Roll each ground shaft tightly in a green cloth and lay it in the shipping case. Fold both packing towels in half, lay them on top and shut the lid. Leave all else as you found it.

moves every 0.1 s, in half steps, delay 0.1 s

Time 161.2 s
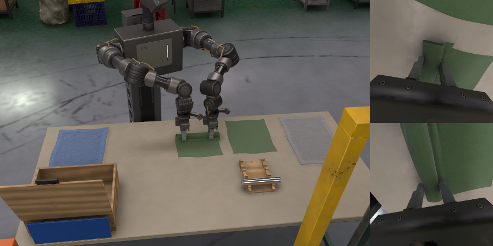C539 R509808610501600500510500401036e452714614 L545808614500600500510500401036e565717668

R499498503500500500490 L500498500500500500490
R499498503500500500490 L500498500500500500490
R500498500500500500490 L500500500500500500490
R500498500500500500490 L500498500500500500490
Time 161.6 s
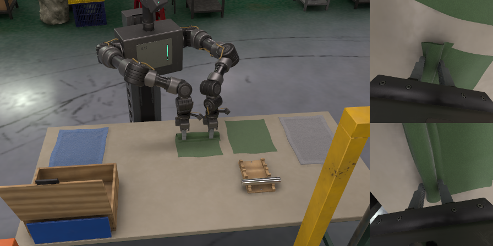C539 R509808610500600500510500401031e452714614 L545808614500600500510500400031e565717668

R500498500500500500490 L500498500500500500490
hold
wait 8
R500494504503500501500 L500496504502500499500
R500490507506500501500 L498492508504500500500
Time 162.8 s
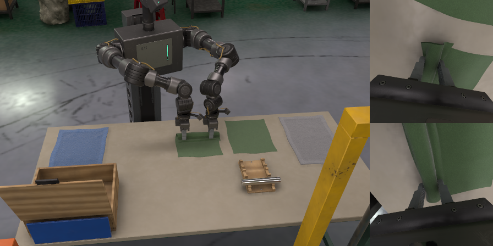C539 R509808610500600500510500401031e452714614 L545808614500600500510500401031e565717668

R499484513511500502500 L499486513510500501500
R498478515515500502500 L496478517513500501500
R497474521518500503500e498486501 L496474519517498501500e473480491
R497476525522500500500e498488501 L496472524520500502500e463474486
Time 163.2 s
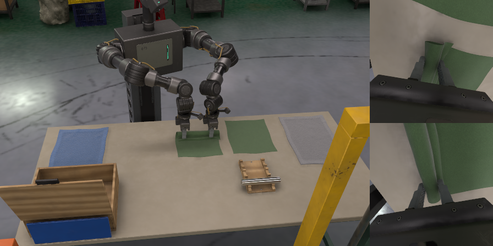C539 R509806612499600507510507401031e453713615 L545807616499600507510507401031e563716667

R497476528523500502500e498494501 L496474527523500502500e459478484
R497478528525500503500 L497476528525500503500e454482484
R496482527523500502500 L496480527523500502500e453488482
R496484524520500502500 L496482524520500502500e457492485
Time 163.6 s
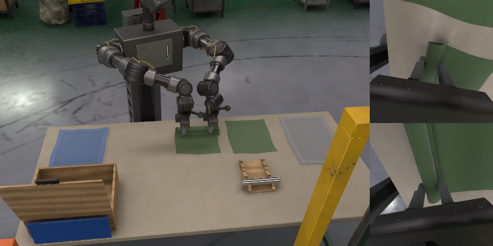C539 R509802617497598522510522403031e452712615 L544802621498598522510522403031e556712664

R497486518515500502500 L497484518514500500500e464492488
R499484513513500501500 L499486513510500501500e473494491
R500490507 L499490506506500501500e483494496
Le494498499
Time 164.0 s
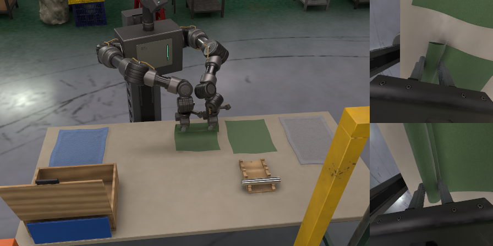C539 R508800621496594533510533406031e453713615 L544800625497595532510533406031e549711661

R499496503 L498496501
hold
hold
hold
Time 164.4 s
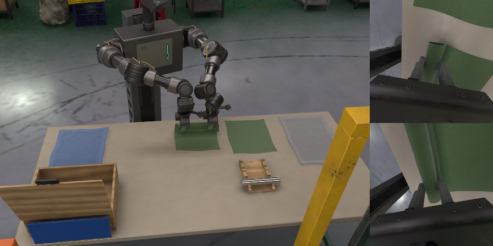C539 R508800621496594534510534406031e453713615 L544800625497594534509534406031e548710661

R500498500 L500500500
R499502498 L499502498
R500506496 L500506496
R500510493 L500508493
R500510488 L500510488
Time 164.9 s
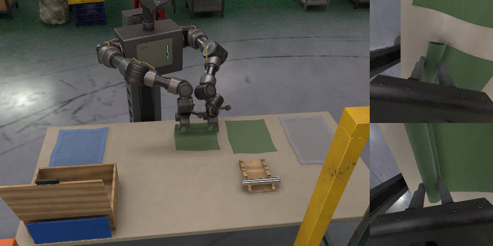C539 R508801621496594534510534406031e453714615 L544801624496594533509534406031e547711661

R500510486 L500508486
R501508483497500499500 L501506483499500498500
R501506483 L500506481
R500504481497500499500 L502504480497500499500
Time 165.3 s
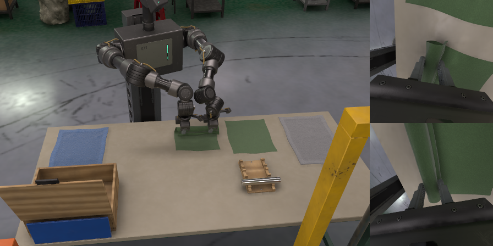C539 R509803618496594533510534406031e454715615 L544803622496594533510534406031e543715659

R502504480496500500500 L500502478494500499500
R502502480494500499500 L502504480493498500500
R502502480494500499500 L502504480493498500500
R502502480494500499500 L502504480493500500500
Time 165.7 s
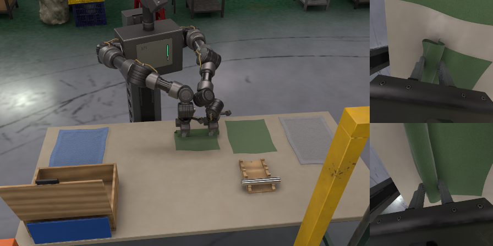C539 R509805614497595531510531405031e456716616 L544805617497595531510531405031e540718658

R502504480493500500500 L502502477493500497500
R500504481 L502502480494500499500
R500504486497500499500 L499502484
R501502490 L500502488497498499500
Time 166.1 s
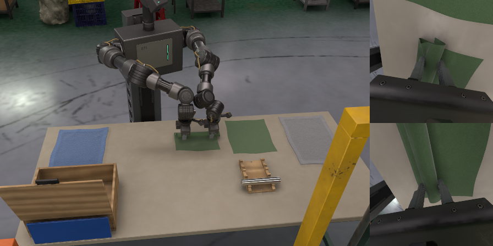C539 R509806609497596527510527404031e457717617 L545807613497596527510527404031e538721657

R500500493 L498502494
Re501494502
L498496501
hold
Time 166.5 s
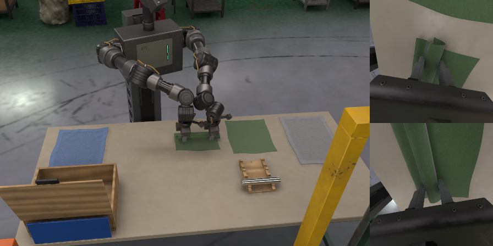C539 R509808607497596526510527404031e457718617 L545808611497597526510526404031e536723657

hold
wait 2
R499496503 L499496503500500500500
R499496506 L499494506
R498496511503502501500 L499494510503500501500
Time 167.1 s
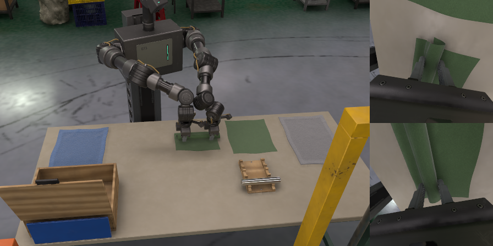C539 R509807608497596526510526404031e457717617 L545808612497597526510526404031e536723657

R497496514 L499494513
R498496515503502501500 L498494515506500501500
R497496518504502500500 L497494518
R497496518506502501500 L497496518506500501500
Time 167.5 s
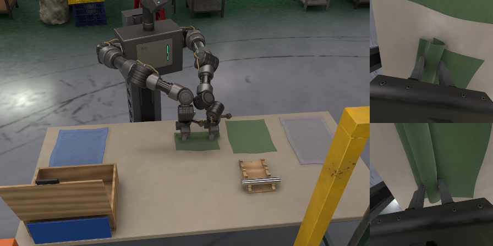C539 R509807610497596528510528405031e457717617 L545807614497596528510529405031e537722657

R497496518506500501500 L497494518506500501500e508486502
R497496518 L497496518
R498496515503500501500 L498494515503500501500
R499496513 L499494513503500501500
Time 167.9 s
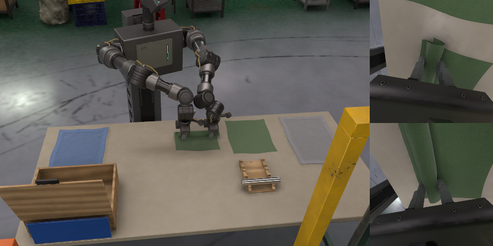C539 R509807614497595531510531405031e456717616 L544808617496595531510531406031e539720657

R498496508503502501500 L498494508
hold
hold
R498496501500500500500
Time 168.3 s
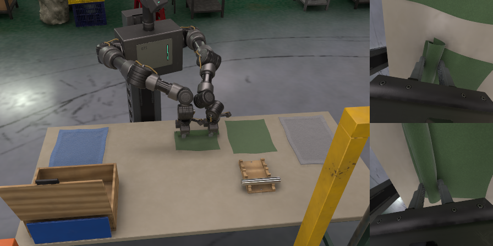C539 R509807615497595532509532406031e455718616 L544807618496595532509532406031e540719658

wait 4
L499494503
hold
hold
hold
